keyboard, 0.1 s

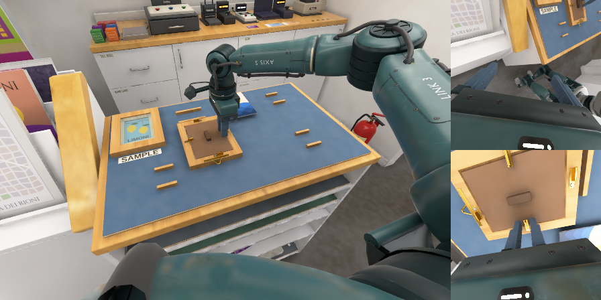R -8 399 472, -1 100 -1, -33 0 94, 18. L -487 256 121, 45 81 38, 89 -36 -28, 110. Base. Head -20 46. Camera 441, 0 72 70, 100 0 0

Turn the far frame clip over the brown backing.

R> r2
